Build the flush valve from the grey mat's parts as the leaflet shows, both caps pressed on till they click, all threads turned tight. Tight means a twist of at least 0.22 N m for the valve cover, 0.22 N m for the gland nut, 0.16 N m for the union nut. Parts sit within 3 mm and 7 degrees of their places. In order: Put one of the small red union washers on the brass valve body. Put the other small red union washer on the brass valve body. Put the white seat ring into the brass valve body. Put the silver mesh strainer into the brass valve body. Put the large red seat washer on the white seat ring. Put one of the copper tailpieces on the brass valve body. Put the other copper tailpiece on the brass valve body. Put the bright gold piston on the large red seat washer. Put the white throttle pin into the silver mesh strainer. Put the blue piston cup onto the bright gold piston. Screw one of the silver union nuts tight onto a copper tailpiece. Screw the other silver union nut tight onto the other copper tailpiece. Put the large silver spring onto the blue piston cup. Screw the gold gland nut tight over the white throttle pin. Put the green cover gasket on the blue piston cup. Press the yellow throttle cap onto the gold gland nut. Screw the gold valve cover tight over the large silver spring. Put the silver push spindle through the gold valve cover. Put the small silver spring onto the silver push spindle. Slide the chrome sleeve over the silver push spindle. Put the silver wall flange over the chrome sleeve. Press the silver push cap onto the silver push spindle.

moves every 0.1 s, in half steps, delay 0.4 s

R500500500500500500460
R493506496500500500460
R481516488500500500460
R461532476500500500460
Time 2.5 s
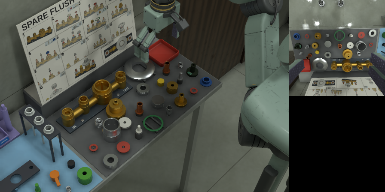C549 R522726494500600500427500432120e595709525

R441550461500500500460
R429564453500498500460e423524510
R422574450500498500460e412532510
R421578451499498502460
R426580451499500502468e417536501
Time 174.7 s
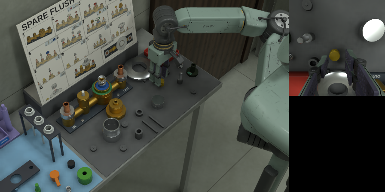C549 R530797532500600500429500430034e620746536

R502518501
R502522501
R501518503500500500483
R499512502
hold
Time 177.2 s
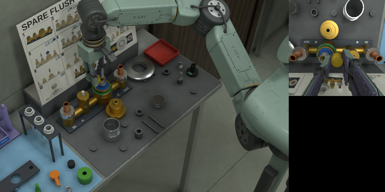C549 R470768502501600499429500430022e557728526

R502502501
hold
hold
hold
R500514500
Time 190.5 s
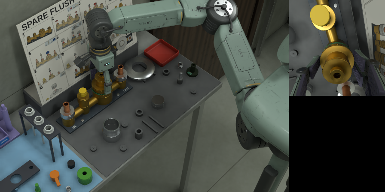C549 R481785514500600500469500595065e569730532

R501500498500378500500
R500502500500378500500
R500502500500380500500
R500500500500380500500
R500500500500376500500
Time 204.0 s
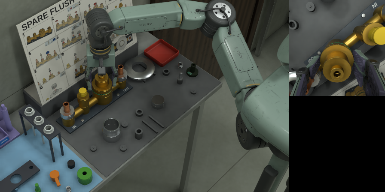C549 R481785515500600500401500516065e569733533

R498500499500612500510e496508503
R498500499500526500506
R497500501500434500500
R497500501500382500500
R498500499500372500500
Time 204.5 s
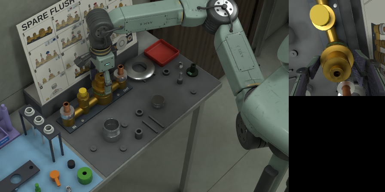C549 R481786515500600500469500595065e569730532

R498500499498370499500
R500500500498370499500
R499500502500374500500
R500500500500374500500
R500500500500372500500e502504501
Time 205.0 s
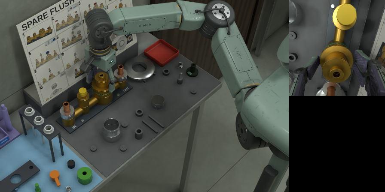C549 R481786514500600500408500539071e568737534

R500500500500374500500e503494499
R500500500500372500500
R500500500500390500486
R500502500500470500500
R500500500500564500500
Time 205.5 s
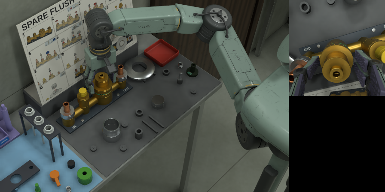C549 R481785515500600500425500434071e567740535

R500500500500618500500
R500500500500628500500
R500498500500626500500
R500498500500628500500
R500498500500628500500
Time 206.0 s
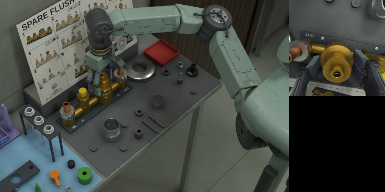C549 R481786515500600500419500442065e567740535

R498498499500626500500
R498498499500626500500
R498498499500628500500
R498498499500628500500e500488496
R498498499500612500510
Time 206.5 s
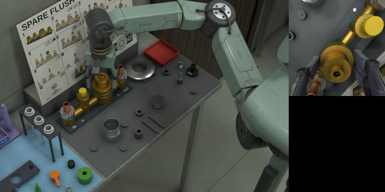C549 R481786515500600500407500538065e569733533

R498498499500526500506
R499498502500436500500
R500502500500384500500
R500502500500372500500
R500500500501372498500
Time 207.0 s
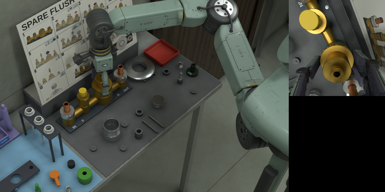C549 R481785514500600500469500595070e569729532

R500498500500372500500
R500500500500374500500
R500500500500374500500
R500502500500372500500
R500500500500374500500e500500500
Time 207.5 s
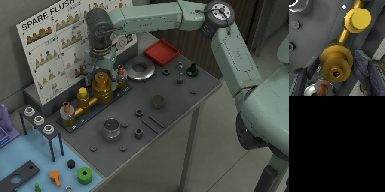C549 R481785515500600500402500517071e568737534

R500500500500372500500
R500498500502390501486
R500502500500464500500
R500502500500550500500
R500500500500600500500e503474495
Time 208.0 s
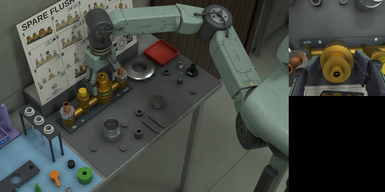C549 R481785514500600500450500414071e567740535

R500500500500608500500
R500500500500608500500
R500500500500608500500
R500498500500610500490
R498498499500608500500
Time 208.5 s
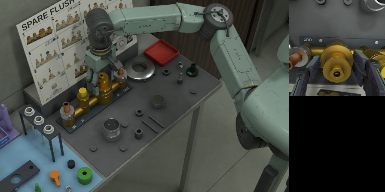C549 R481786515500600500414500450065e568738535

R497498501500572500500
hold
hold
R499500502
hold
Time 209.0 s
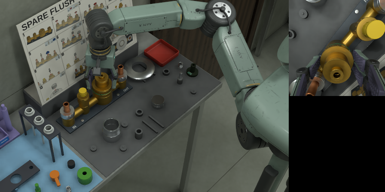C549 R481786514500600500402500521066e568733533

hold
R499500502500546500500
R499500502500592500500
R498498499502618501500e504484496
R501498503502616501500e503496499
R499500502502574501500
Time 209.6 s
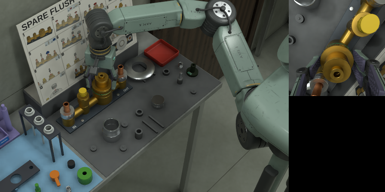C549 R481786514501600499409501542065e569732533

R499500502499536502500
hold
hold
R499500502500540500500
R499500502500570500500e499494497
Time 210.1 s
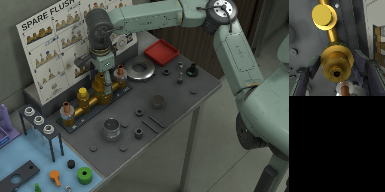C549 R481786514500600500451500587065e569730532

R502500501501560498500
R504500502
hold
hold
R502500501500504500510
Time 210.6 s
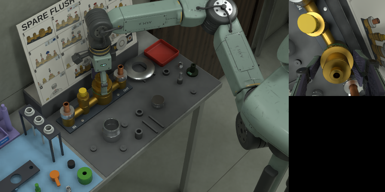C549 R480786514500600499480501598065e569730532

R502500501500504500508
hold
hold
R498488499
R500470500
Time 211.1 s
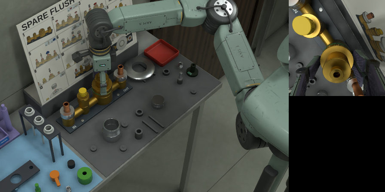C549 R481786515500600500483500598070e569729532

R518450505500482500500
R547438513500448500500
R576446523500420500500
R597470529500408500500
R607496532500404500460
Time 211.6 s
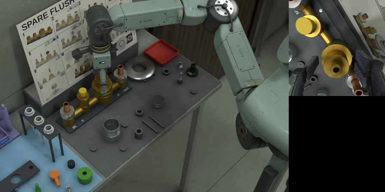C549 R482780515500600500480500598073e570727531

R609510533500402500460
R611520533501400498460e606538513
R607526532499402497462e606530502
R607530532499402497500e611514489
R605534531499404497500e611510480
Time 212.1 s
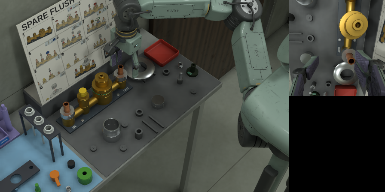C549 R506774522499600500417499555068e593732537

R605538531501404498500e609518474
R604542530501402498500e605524470
R588540526499414497500e592518468
R563532518498436499500e562518475
R539524511498460499500e534518486
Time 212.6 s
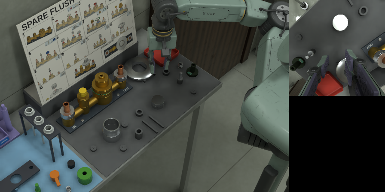C549 R535783531499600500407500464030e622737534

R515510505501482498500e513514497
R504502502e502504501
Re497498501
hold
R498510499
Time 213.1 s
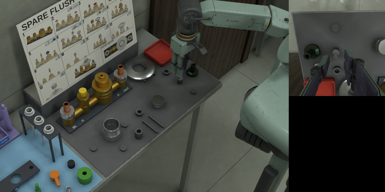C549 R547789534500600500429500430030e636742528

R498530499
R500542500
R501544503
R500532500500500500485
R500518500
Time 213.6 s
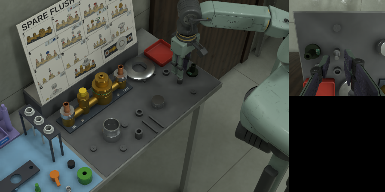C549 R547792534500600500429500430030e636743529

hold
hold
hold
hold
hold
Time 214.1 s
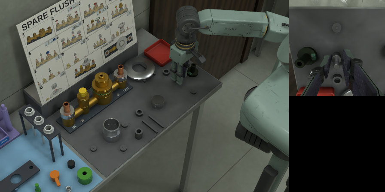C549 R547798534500600500429500430018e637747529

R500486500
R500472500
R500460500
R495456497
R477446493
R453436487
R424432477
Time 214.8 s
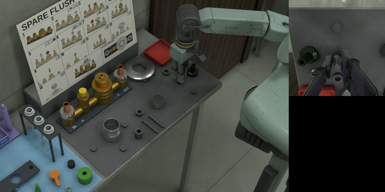C549 R547794534500600500428500430018e636745529

R407440471
R395446467
R389450467
R391456467e390458505
R388460468e387462497
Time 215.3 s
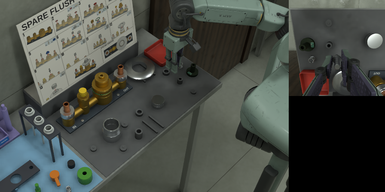C549 R534778530501600500429500430018e622735533

R389466467e388468491
R387470466
R387476467
R393486468
R420500477
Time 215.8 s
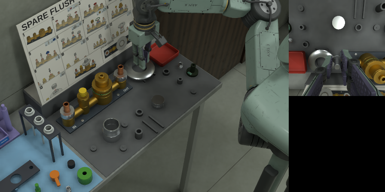C549 R508767523501600500429501430018e592725534

R445506486
R475508496
R491504500
hold
hold
